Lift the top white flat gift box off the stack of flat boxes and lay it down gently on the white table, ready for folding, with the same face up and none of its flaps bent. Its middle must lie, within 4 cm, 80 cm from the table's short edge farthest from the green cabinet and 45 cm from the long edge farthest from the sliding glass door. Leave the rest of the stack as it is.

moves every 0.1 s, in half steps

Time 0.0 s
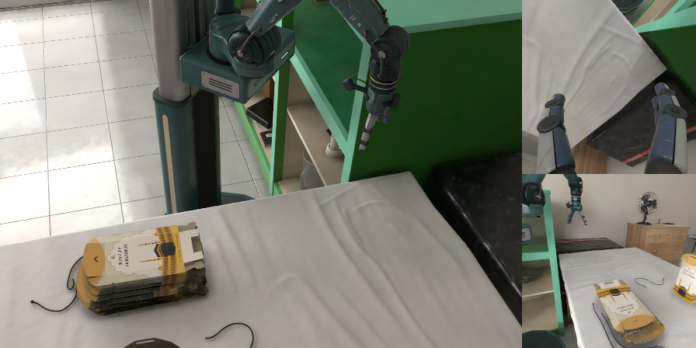C544 R574725516500600500549500587106t500437622i510562623m490562623e530642542

R497498501t500501500i500499500m500499500
R489500495500512500500t500509500i500491500m500491500
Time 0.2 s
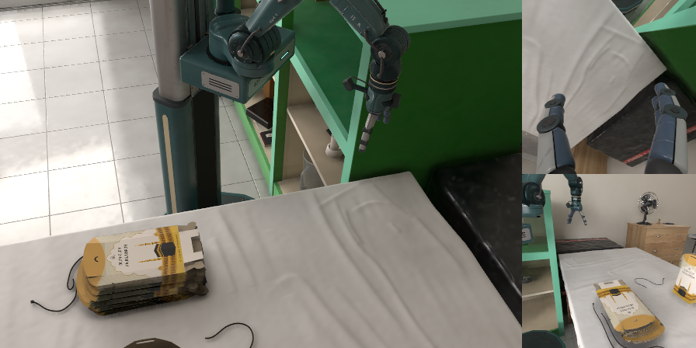C544 R574725516500600500550500587106t500438622i510561623m490561623e530642542

R474504489500530500500t500512500i500488500m500488500
R459506480500550500500t500511499i500489499m500489499
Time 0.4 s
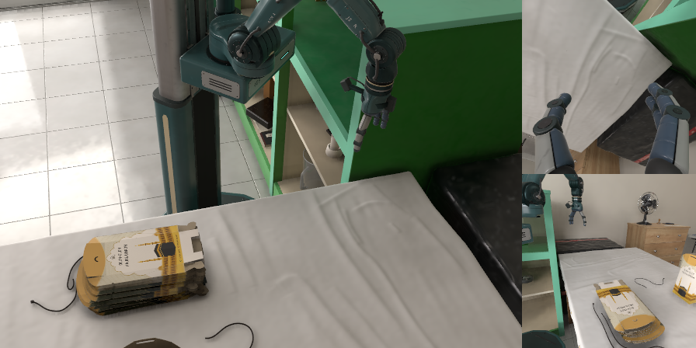C544 R570726514500600500562500579091t500446623i510552624m490552624e528642542

R447508472500564500500t500508499i500490499m500490499
R441510470498574499500t500506500i500489500m500489500
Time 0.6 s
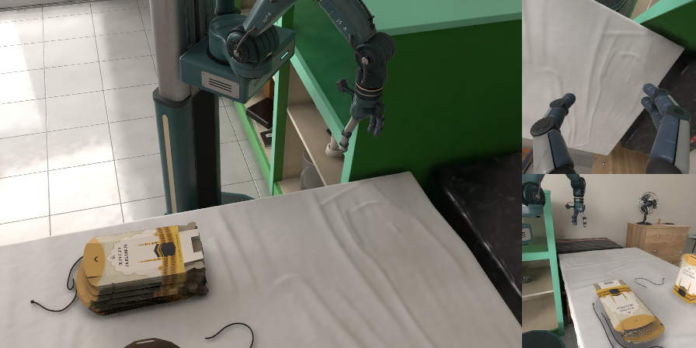C544 R564727511500600500580500560080t500451622i510546623m490546623e525641541

R437510468498578499500t500506500i500490500m500490500
R434512467498580499500t500506500i500495500m500495500
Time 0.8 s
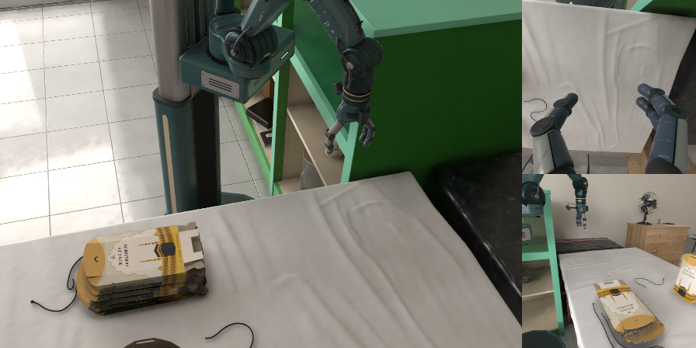C544 R557728507500600500595500533071t500454622i510540623m490540623e522640540

R434514467498582499500t500507500i500496500m500496500
R436512466499582497500t500500501i500496500m500496500
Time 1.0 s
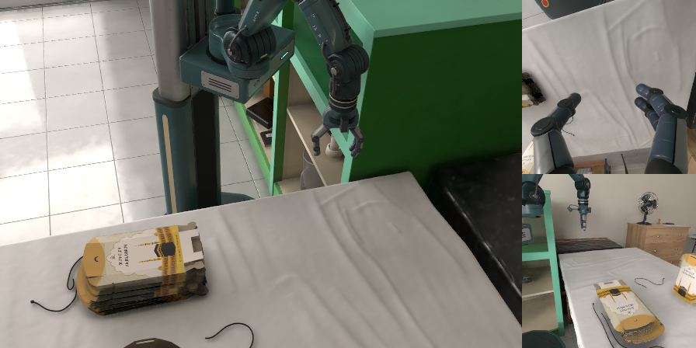C544 R550730503501600499600500501066t500458622i510539623m490539623e519640539

R436512467499580497500t500513500i500485499m500485499
R436514467498580499500t500503500i500499500m500499500
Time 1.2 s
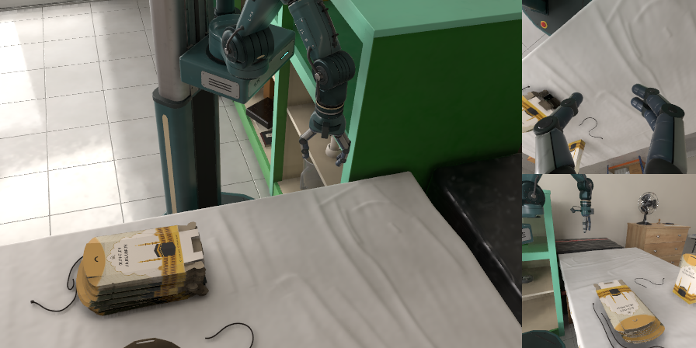C544 R543732499501600498596498471054t500463623i510532623m490532623e516640537

R436516467498582499500t500503499i500499500m500499500
R436516467497582497500t500498499i500506500m500506500
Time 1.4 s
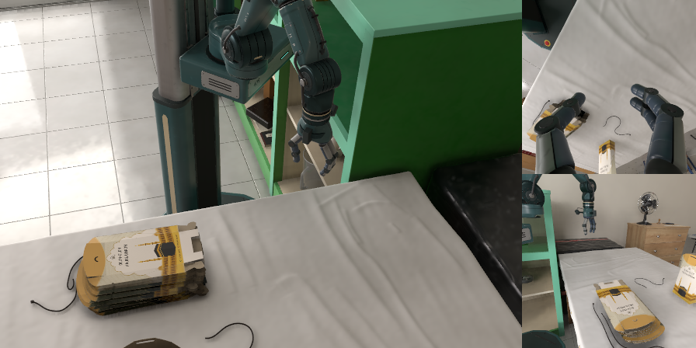C544 R536734495501600498582498442056t500463622i510534623m490534623e513640535

R436516467497580497500i500504500m500504500
R436516467497580497500t500499500
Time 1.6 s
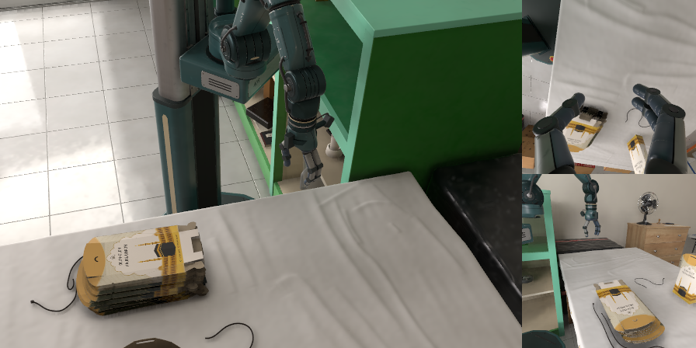C544 R529736492502600496560496420059t500462622i510536623m490536623e511640533

R436516467497580497500
R435518469497580497500
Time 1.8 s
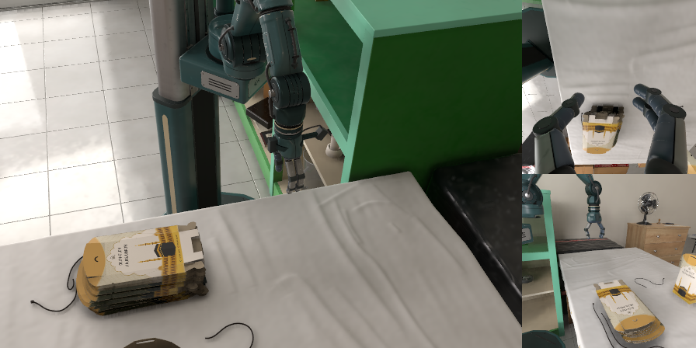C544 R522738488502600495533495406060t500462622i510537623m490537623e508641531

R435518469496580494500
R436518467496582494500
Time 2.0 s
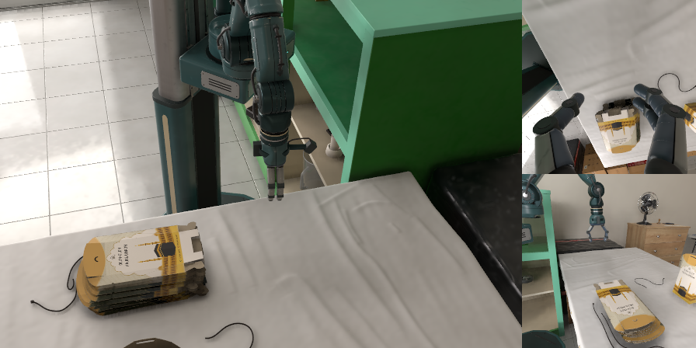C544 R515740484503600493502493400061t500462622i510537623m490537623e505642528

R436520467496582494500
R437520468496580494500
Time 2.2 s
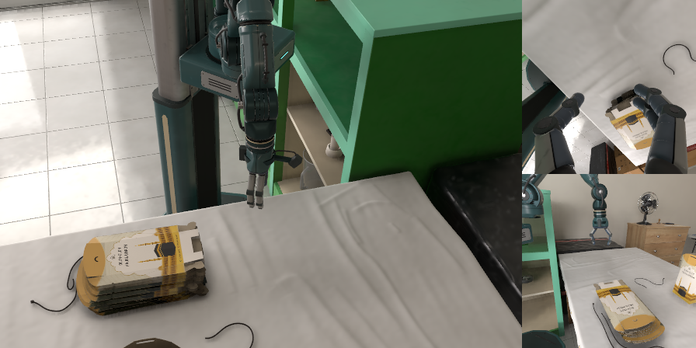C544 R508742480503600492471493405061t500462622i510537623m490537623e502643525

R437520468497580492500
R437520468495580491500
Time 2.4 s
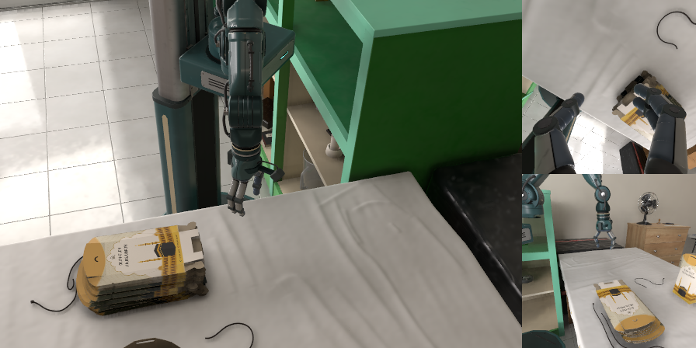C544 R501745476503599490443493418061t500462622i510537623m490537623e499645522

R435522469495580491500
R436522467496580489500
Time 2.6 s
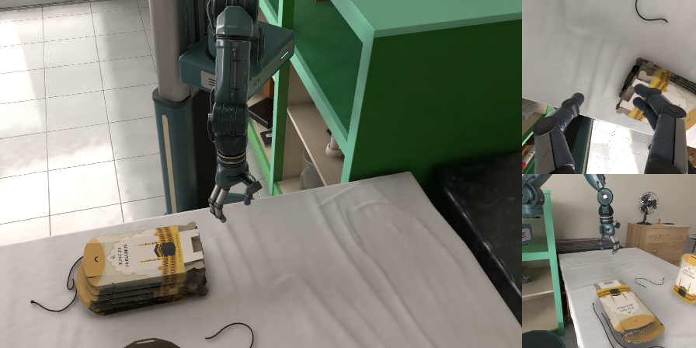C544 R494747473503599488420495440061t500462622i510537623m490537623e495647519

R437522468495580487500
R437524468495580487500
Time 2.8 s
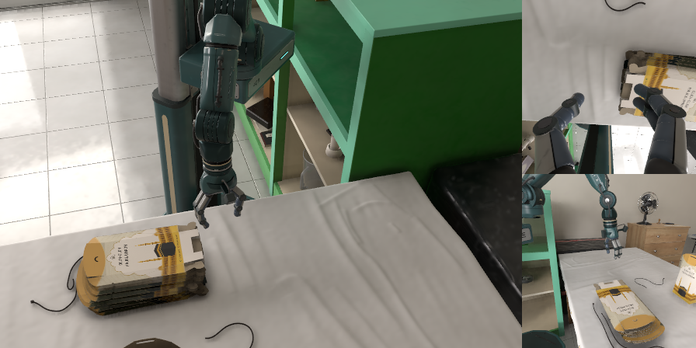C544 R487750469504599485406499467061t500462622i510537623m490537623e491650516

R437524470495580487500
R437524470496580485500
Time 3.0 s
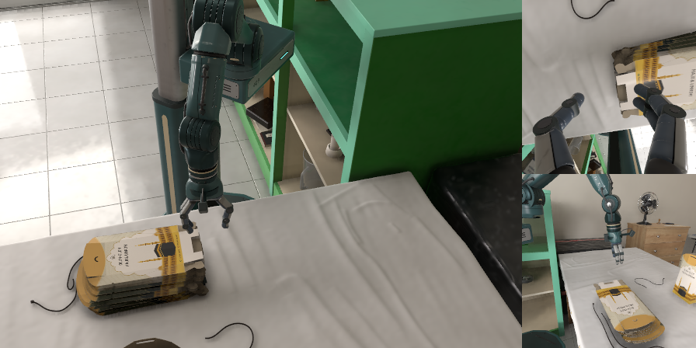C544 R480753465504598483400504498061t500462622i510537623m490537623e487653513

R437524468496580485500
R437526468496578483500
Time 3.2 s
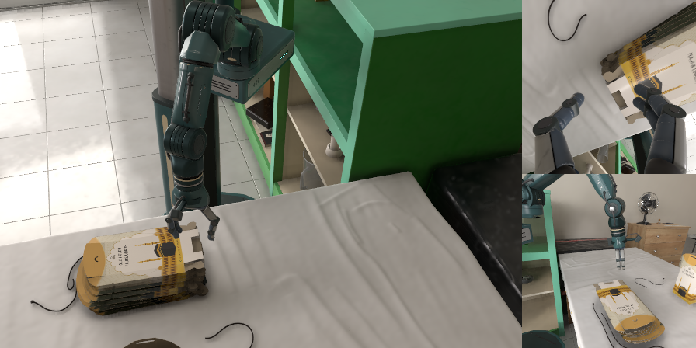C544 R473756461505598480405510528061t500462622i510537623m490537623e482657511

R437526468497578481500
R437528468495578481500
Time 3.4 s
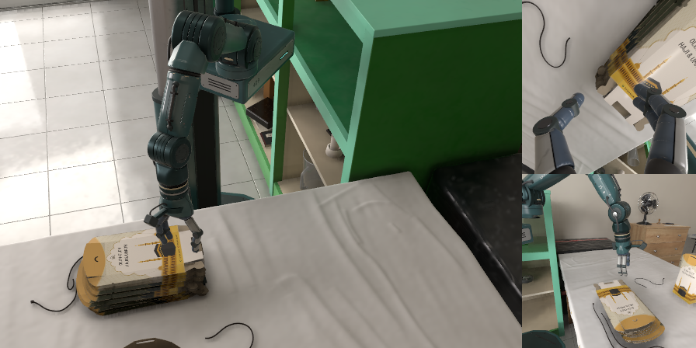C544 R466759457506597478418517555061t500462622i510537623m490537623e477662508

R437528468495578481500
R440526472495574481500
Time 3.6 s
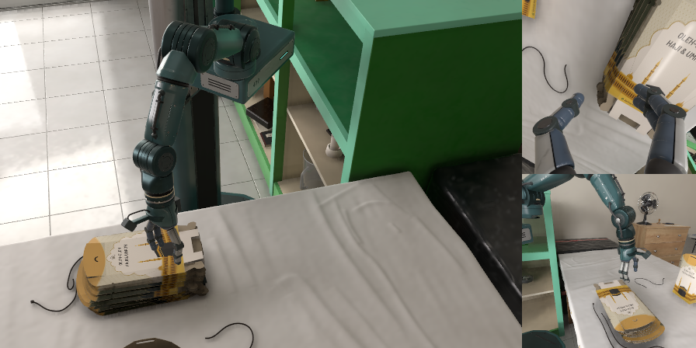C544 R458763454506597475439524576061t500462622i510537623m490537623e473666507

R447524472495568481500
R456520476496556483500
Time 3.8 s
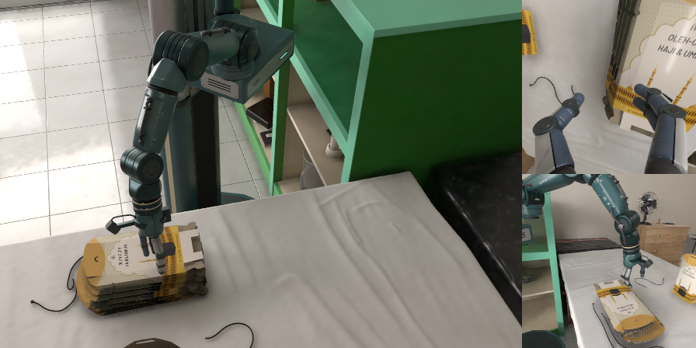C544 R453765450507596472462528588061t500462622i510537623m490537623e468671505

R466516483497544486500
R480508491497528492500
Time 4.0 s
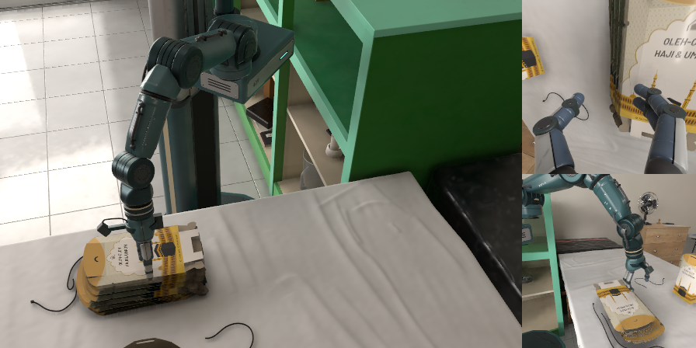C544 R449767449507595471477530592061t500462622i510537623m490537623e465675505

R493502497
hold
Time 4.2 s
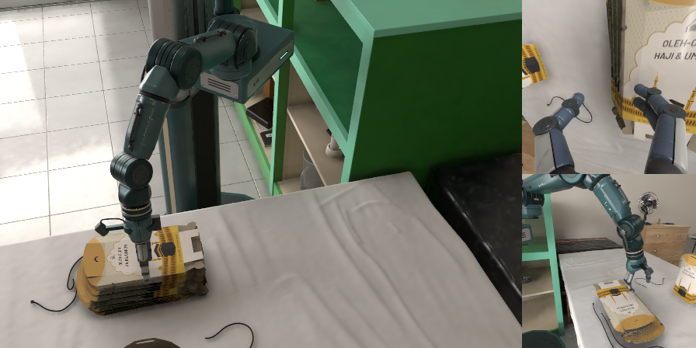C544 R449767448507595470479531593061t500462622i510537623m490537623e465675505

R502498501500500500500
R501498503
hold
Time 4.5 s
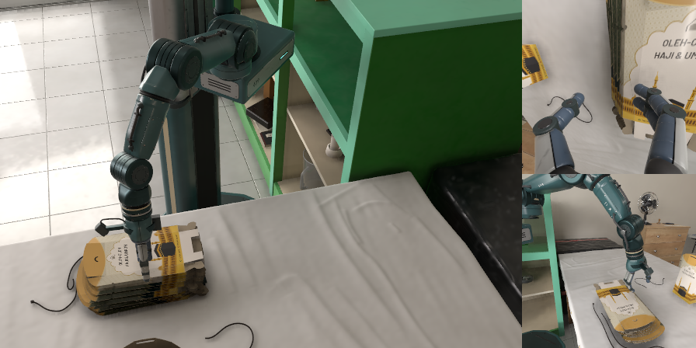C544 R449767448507595470479531593061t500462622i510537623m490537623e465676505

R501500492
R502502475
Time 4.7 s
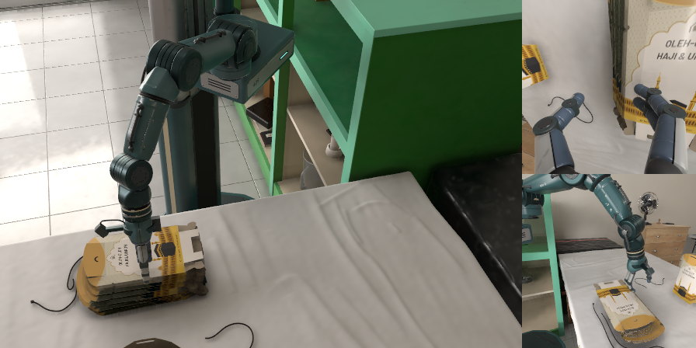C544 R449767447507595470479531593061t500462622i510537623m490537623e465676504

R505510463
R510522456
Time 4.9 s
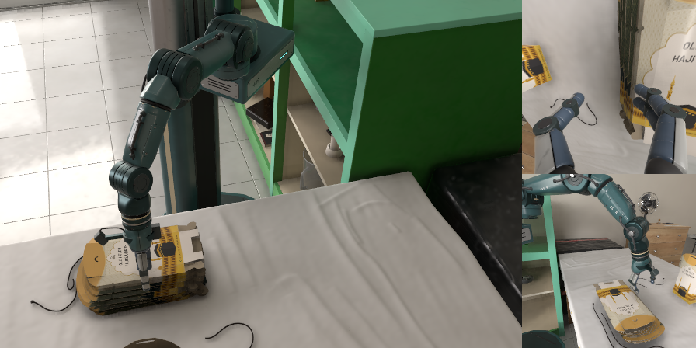C544 R449769442507595470479531593061t500462622i510537623m490537623e465680503

R511528461
R508528473
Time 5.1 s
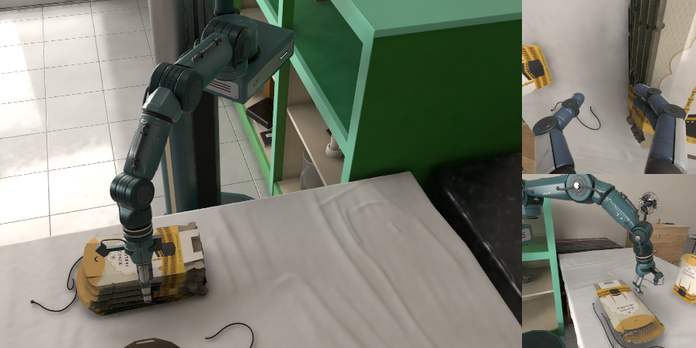C544 R450773438507595470479530593061t500462622i510537623m490537623e465687501

R504520491
R500510504
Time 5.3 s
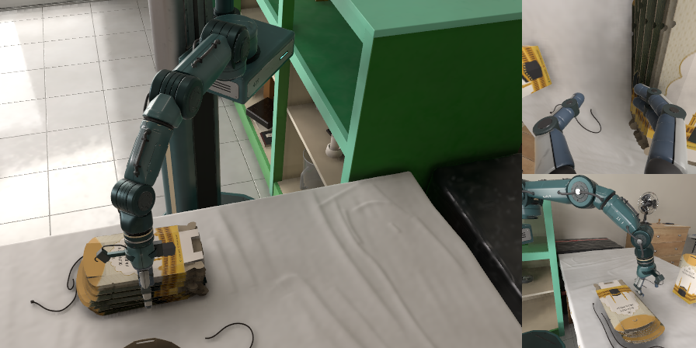C544 R451775437507595470479531593061t500462622i510537623m490537623e465691500

R496504520
R493500532
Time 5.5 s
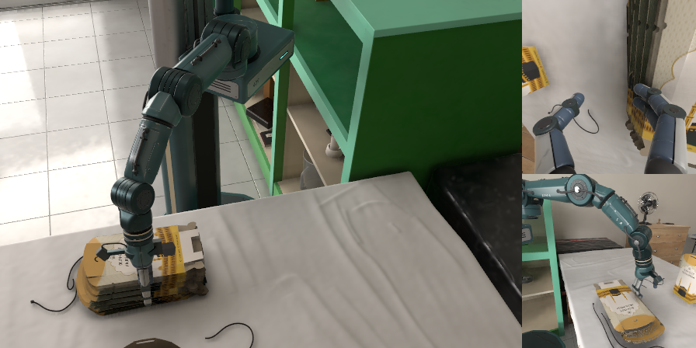C544 R450775440507595470479531593061t500462622i510537623m490537623e465689501

R492498542
R489498554
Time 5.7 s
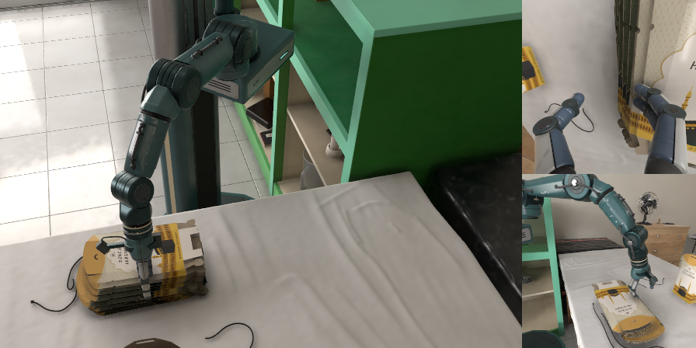C544 R449775444507595470479531593061t500462622i510537623m490537623e464685502

R491494551
R495486537t500501500i500499500m500499500
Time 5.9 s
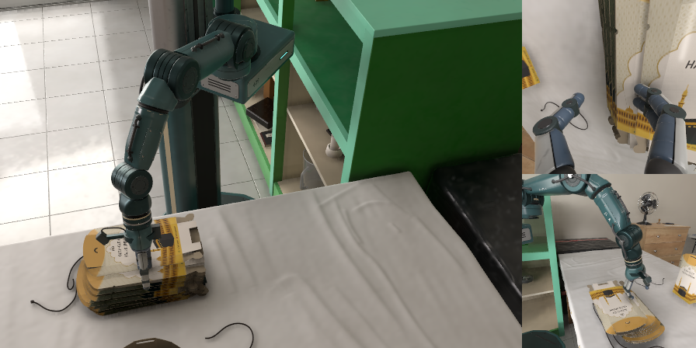C544 R448774450507595469479531593061t500462622i510537623m490537623e463681504

R494478539495500498500t500503500i500498500m500498500e486458518
R489472556483500495500t500507500i500495500m500495500
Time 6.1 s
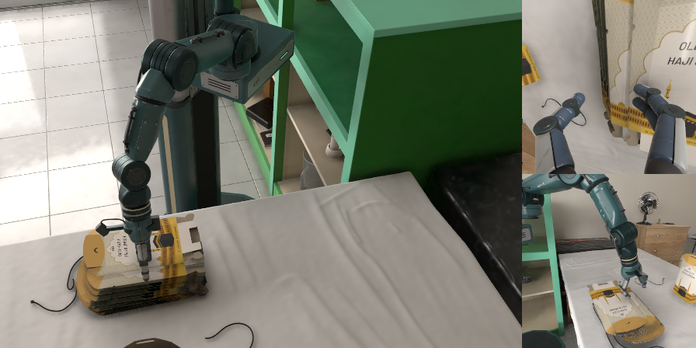C544 R447772454508594466480535591058t500463622i510536623m490536623e462676505

R483474573476500494500t500510499i500492499m500492499
R484482582476498496500t500501500i500499500m500499500
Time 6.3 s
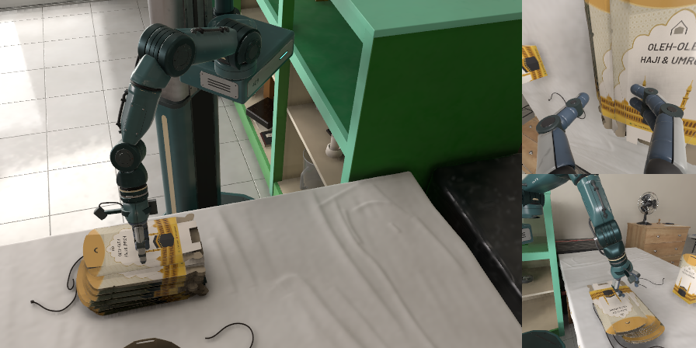C544 R445769462510590457481544588048t500469622i510531623m490531623e461671511

R482492586474498495500t500504500i500496500m500496500e480492566
R479496587474500495500t500501500i500499500m500499500e474500569
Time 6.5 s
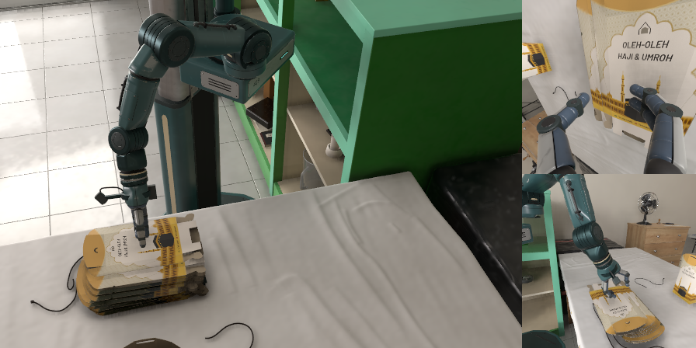C544 R443768472512585448482553583047t500469622i510531623m490531623e459670519

R478500586474500495500t500506500i500496500m500496500
R479504587475498493500t500501500i500499500m500499500
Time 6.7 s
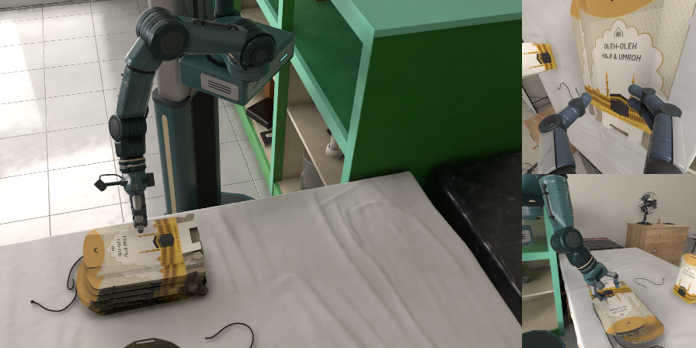C544 R441768481513579440483562577043t500472622i510529623m490530623e456671527

R481510583475498493500t500503500i500497500m500497500
R484520576475500493500t500503500i500497500m500497500
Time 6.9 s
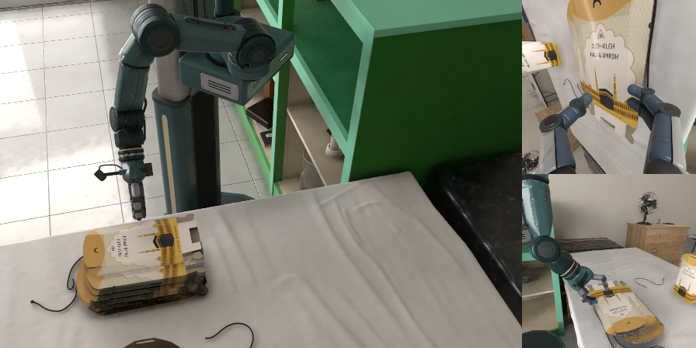C544 R439769490515572432484569570041t500473622i510529623m490529623e451674534

R489530561475500493500t500505500i500495500m500495500
R490538542473500492500t500505500
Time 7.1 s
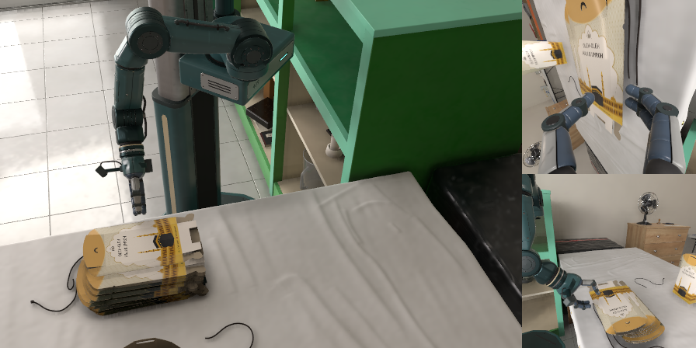C544 R437773495517564425486577563036t500476622i510526623m490526623e446680541

R496540520476500494500t500505500i500495500m500495500
R503536499486500498500t500505500i500495500m500495500
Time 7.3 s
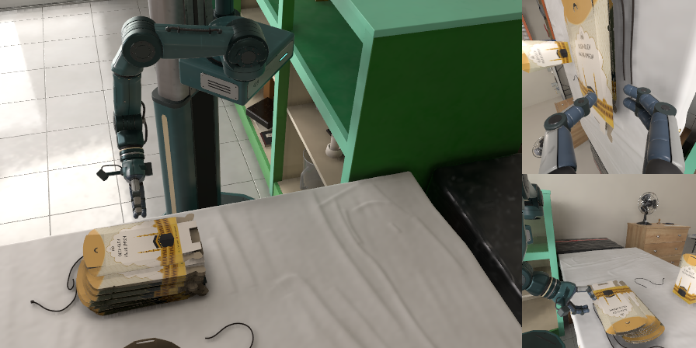C544 R437777497518558420488582556030t500479622i510523623m490523623e441687544

R508526482494500499500m500495500
R512512468i500496500m500496500
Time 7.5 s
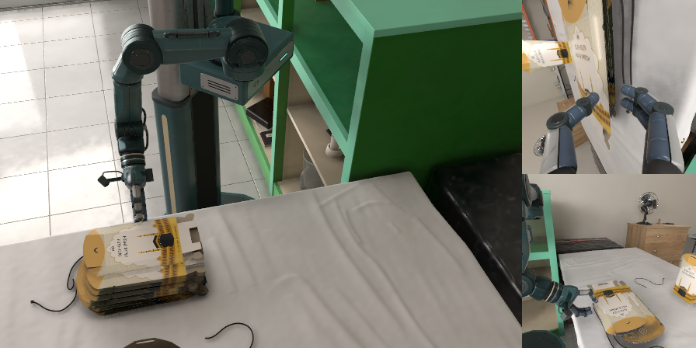C544 R438780494518556419488583555025t500481622i510521623m490521623e441692544

R510504472t500502500i500498500m500499500
R506500487t500506498i500496499m500496499
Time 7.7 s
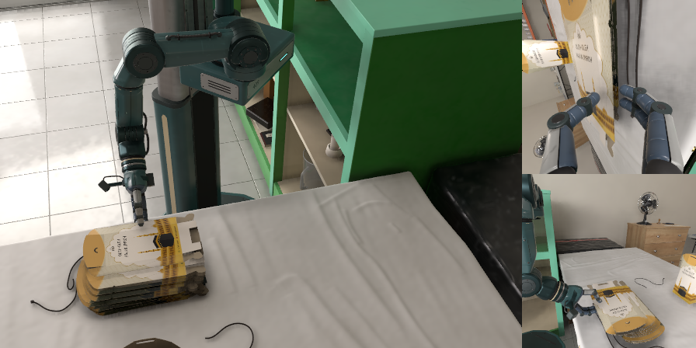C544 R438780491519556419488583555023t500482622i510519623m490520623e442692541

Rt500501500i500499500m500499500
Rt500504499i500497499m500496499
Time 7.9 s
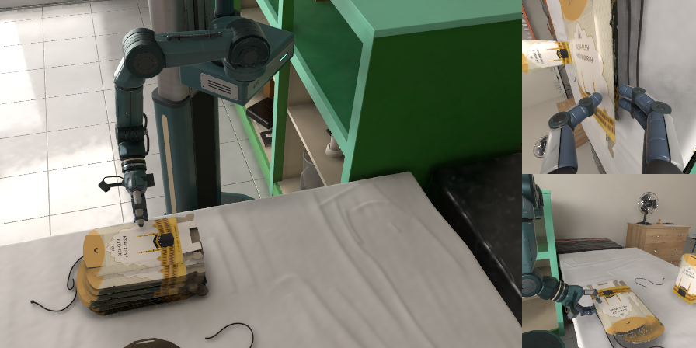C544 R438780491518556419488583555019t500484621i510518622m490518622e442692541

Rt500497501i500500501m500500501
hold
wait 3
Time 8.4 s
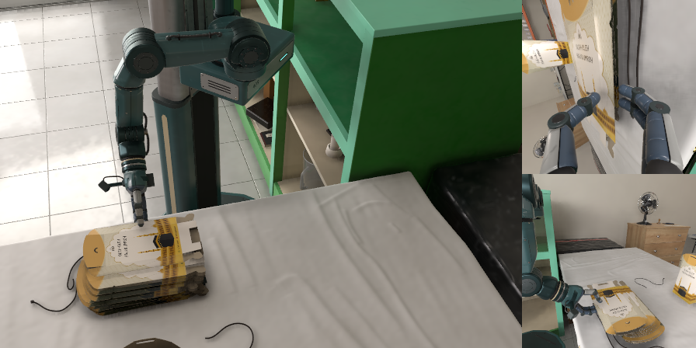C544 R438780491518556419488583555022t500482622i510518623m490518623e442692541

R503498499t500504500i500495500m500494500
R504498495
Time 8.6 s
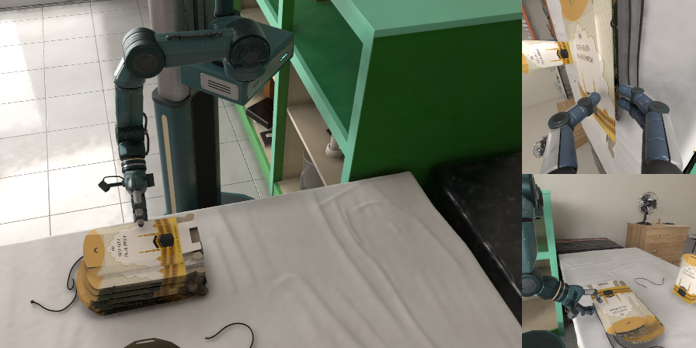C544 R438780491518556419488583555018t500483622i510516623m490516623e442692541

R504498495t500505500i500494500m500494500
R504500495t500505500i500494500m500494500
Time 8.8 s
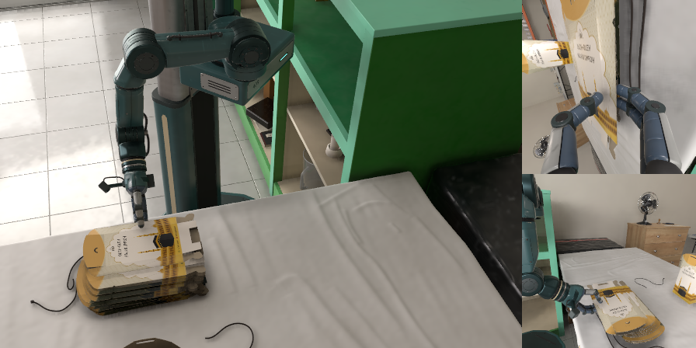C544 R439780490518556419488583555012t500486622i510513623m490512623e443692540

Rt500504500i500494500m500494500
Rt500505500i500494499m500494499
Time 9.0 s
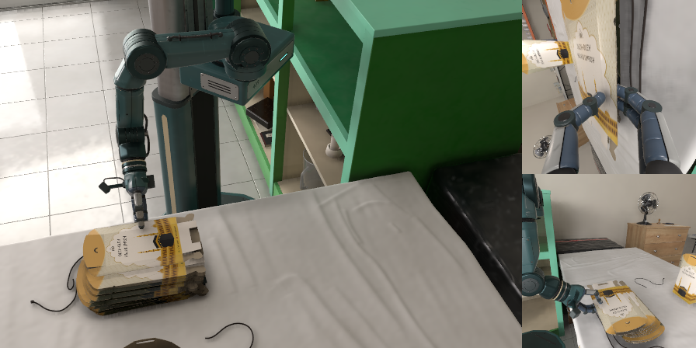C544 R439780490518556419488583555005t500489622i510510623m490509624e443692540

R502498501t500505500i500494499m500494499
R502496501t500503500i500495500m500495500
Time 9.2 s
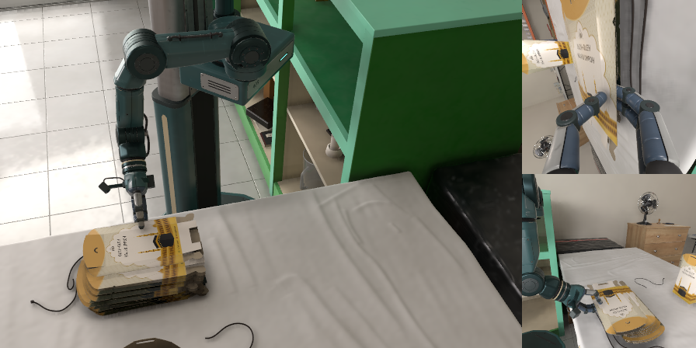C544 R439780490518556419488583555002t500490623i510507623m490507624e443692540

R502488501t500502499i500499499m500498499
R502474501t500506497i500496498m500496498
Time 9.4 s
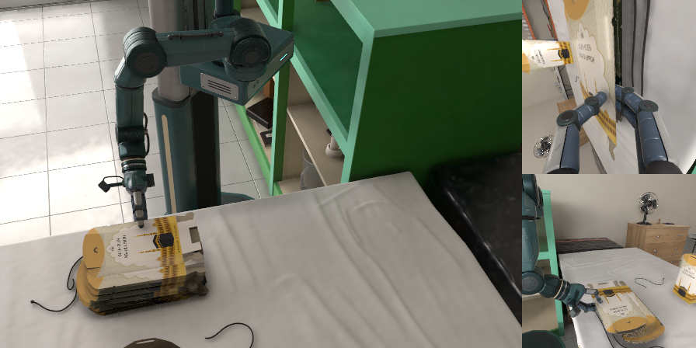C544 R439778490518556419488583555002t500490622i510507623m490507624e443691540

R503454499t500510495i500494496m500493496
R504438495i500493497
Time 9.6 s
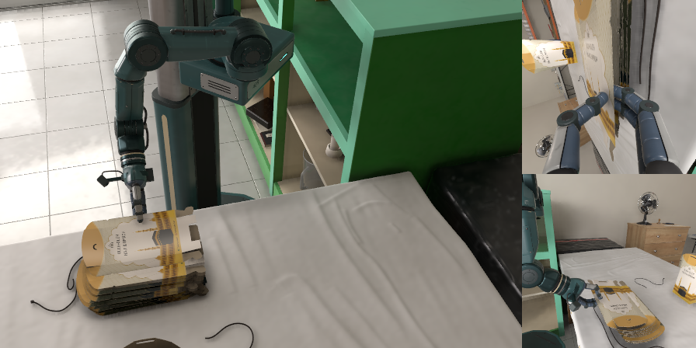C544 R439772489518556419488583555000t500492621i510506622m490506623e444687540

R504424495t500509496i500493497m500492496
R502416495m500493497
